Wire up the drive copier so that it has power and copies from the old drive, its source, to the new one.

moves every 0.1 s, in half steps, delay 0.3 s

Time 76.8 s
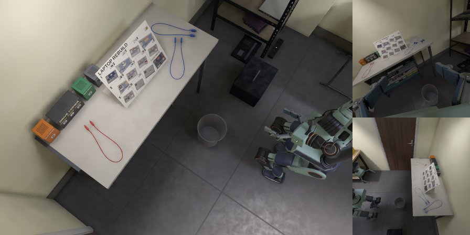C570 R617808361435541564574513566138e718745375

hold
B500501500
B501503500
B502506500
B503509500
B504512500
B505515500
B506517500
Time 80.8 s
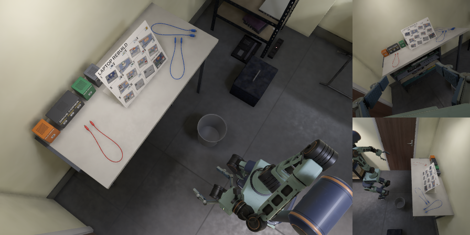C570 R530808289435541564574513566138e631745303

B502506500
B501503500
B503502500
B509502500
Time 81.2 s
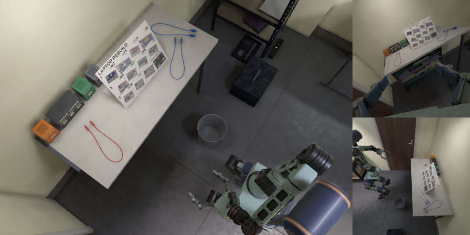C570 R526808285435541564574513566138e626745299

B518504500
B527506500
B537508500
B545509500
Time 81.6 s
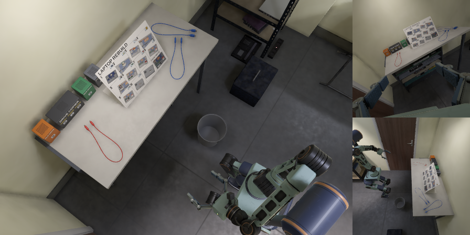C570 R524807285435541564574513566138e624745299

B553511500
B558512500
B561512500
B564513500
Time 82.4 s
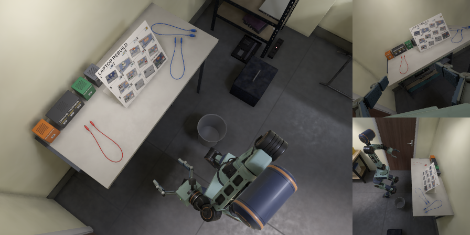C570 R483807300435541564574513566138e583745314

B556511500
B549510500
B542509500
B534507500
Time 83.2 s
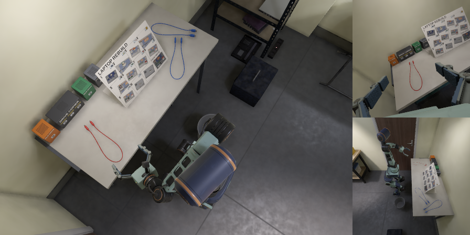C570 R438808316435541564574513566138e538745330

B500500500
hold
Re491500508
hold
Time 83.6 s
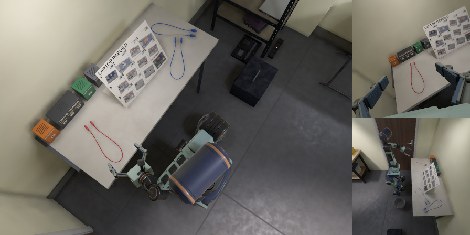C570 R434808317435541564574513566138e535745332

R500500500500500500460e486500511
R498504502499506504460e482498501
R493510505496510509460
R491514508492518514460
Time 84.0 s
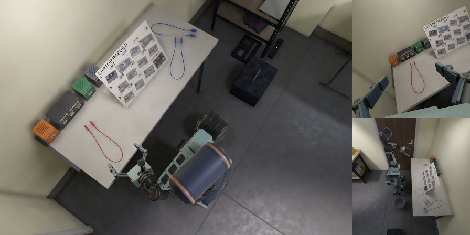C570 R434808317435541564574513567138e534745333

R490516512489524518460
R488520512488526523460
R488520512488526523460
R488520512486526523460
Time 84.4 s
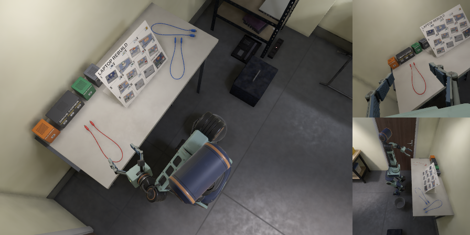C570 R433809319438539568578520560104e529744330

R486520513486526523468
R486520515486526523500
R484522515486524523500
R483522517486524523500
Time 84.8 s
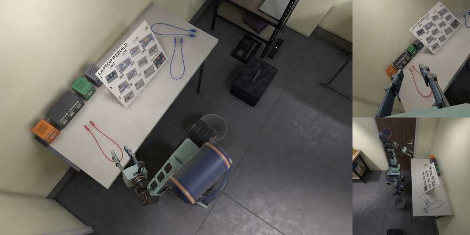C570 R430814321446537576583539541046e521743322

R481524518486524523500
R481524518486524525500
R481524520486522525500
R480526522484522523500
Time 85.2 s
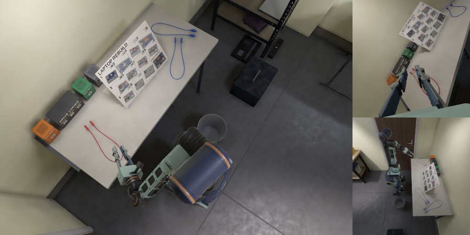C570 R427819325455536581580556519028e513743315

R478526522484522523500
R476526523484520523500
R476526523484520523500
R474524527482522526500
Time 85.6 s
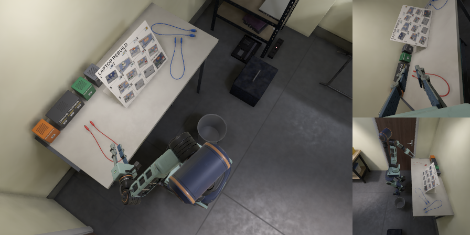C570 R423824329463538585570571498028e505745311

R474524525482522526500
R472526527482520526500
R471526528482520524500
R471524530482520524500
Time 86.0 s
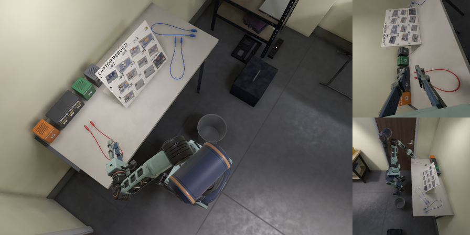C570 R417830335470543585554581478028e499746308

R471522530482518524500
R471522530482518526500
R469522532482520526500
R467520530480518524500
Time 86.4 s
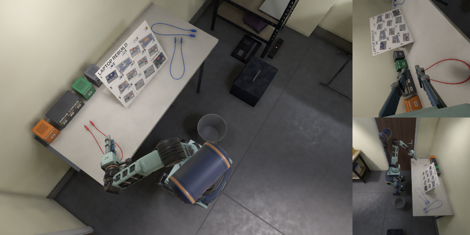C570 R410836342476550583530585457028e492748307

R467520532480518524500
R469518532480518524500
R467516532480518524500
R468516534478518524500e487502504
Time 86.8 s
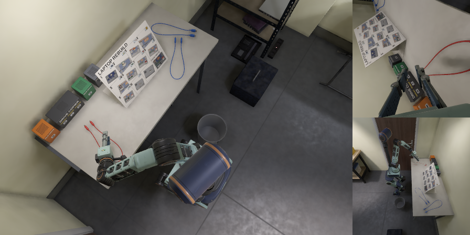C570 R404840348478556580510582444028e488749308

R467514532478518522500
R469512530478518522500
R469512532478518522500
R467510532478518522500
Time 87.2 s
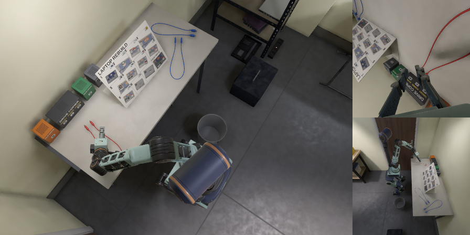C570 R396844356479565573486572432028e484751310

R469510532476518523500
R471508530475518521500
R473506529475518521500
R472508527475518521500
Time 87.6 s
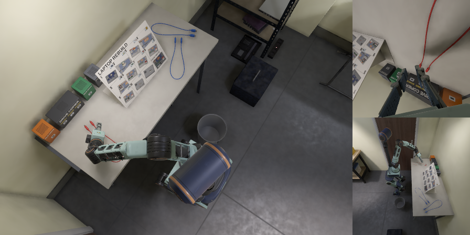C570 R389846363477573565465556425028e481752313

R474506527475518519500
R476504525473518517500
R478504522473518517500
R479506520475518517500
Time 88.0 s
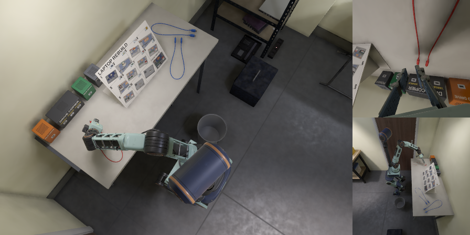C570 R383848369474580554446534423028e478752318

R481506516478514512500
R486508515483512509500
R490510512487510506500
R493508505493506505500
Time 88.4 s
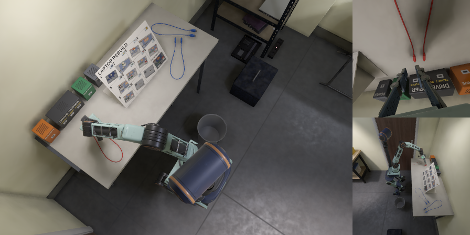C570 R378849374470586541433511427028e476753324

hold
R500500500
hold
hold
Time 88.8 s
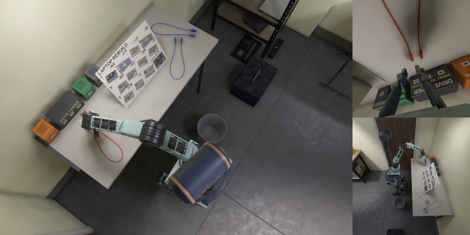C570 R375851377468588535427500431028e475755327

R499518496
R496542491500498498500
R496552491
R499544496500498500500
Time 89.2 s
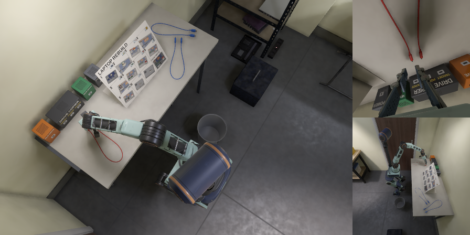C570 R375851377467588535427500431028e475755327

R500534498
R500524500
R500514500
R500504500
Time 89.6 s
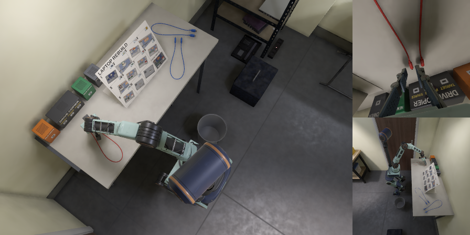C570 R375861375468588534428500431028e471757327

hold
hold
R498506500
R496512501
R496514503
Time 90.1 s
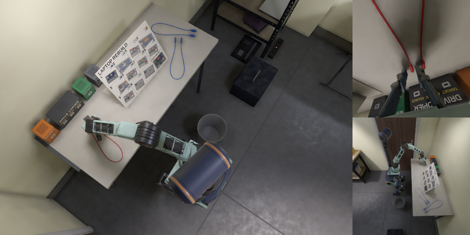C570 R375864375468588534428500431028e469758327

R498508502
hold
R500504500
R500504500500500500472
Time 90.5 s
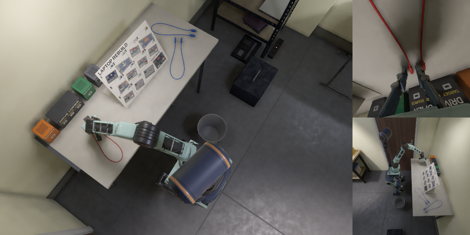C570 R374866376467588534428500430028e468759327

hold
hold
hold
hold
hold
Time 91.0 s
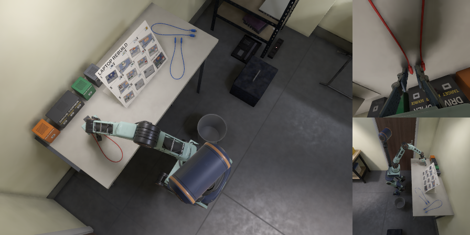C570 R374866375467588534428500430020e468759327

R502498502
R503478504502500498500
R503458506503498495500
R504450509510496488500
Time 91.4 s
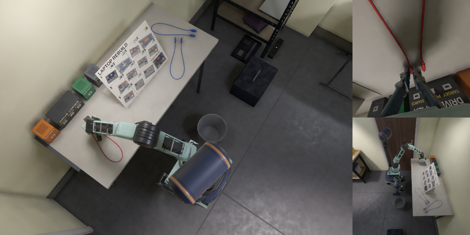C570 R374866376467588534428500430010e468759327

R507454517519494480500
R507464527524492475500
R511474539526492475500
R512484543528490475500
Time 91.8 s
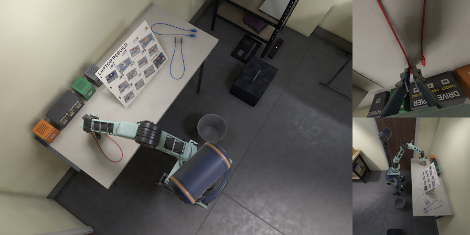C570 R375859377471588536429506429010e470758327

R512490543528490477500
R510494543528492477500
R510498545530492476500
R510500543530492476500
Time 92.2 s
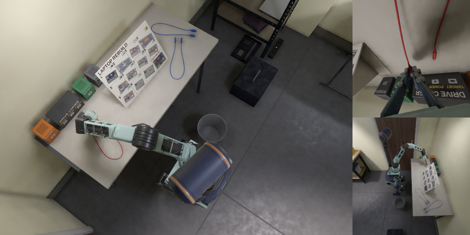C570 R377853384484584551438532428010e466760324

R512500541530494476500
R510500541531494478500
R509502539531492478500
R511502539529494478500
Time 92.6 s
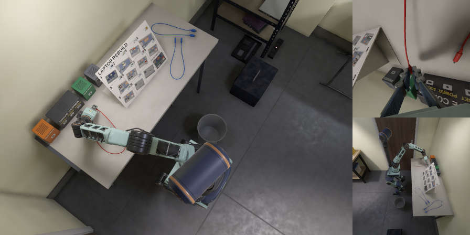C570 R380852394495573568450557435010e459765321

R511502539531494478500
R511500539531494478500
R513502540529494478500
R521506561521496484500
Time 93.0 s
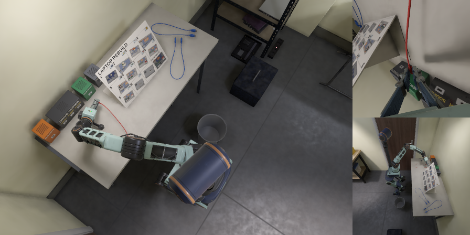C570 R382853403503557582465578448010e452772316

R531510580514498489500
R535512581507500495500
R533514569
R525510550
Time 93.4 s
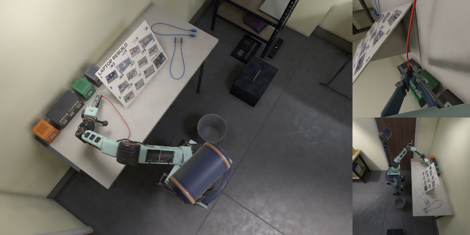C570 R386854413506538592480591464010e446780314

R521508537
R511504518
hold
hold
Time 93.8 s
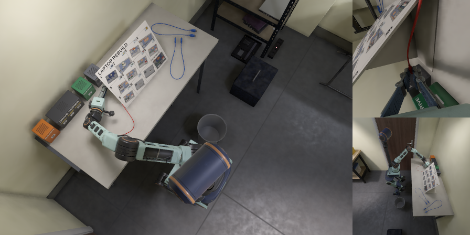C570 R392856429507534594482593467010e444782319

hold
R489510506501500504500
R480518514503500506500
R481520516
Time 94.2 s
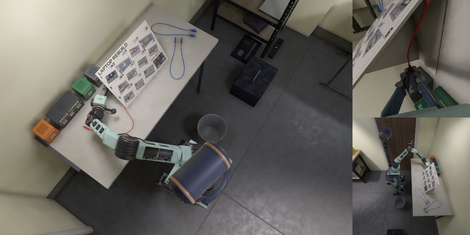C570 R394857431507535594482593467010e444782320

R486514511503498504500
R487508508
R489506506
R491502506
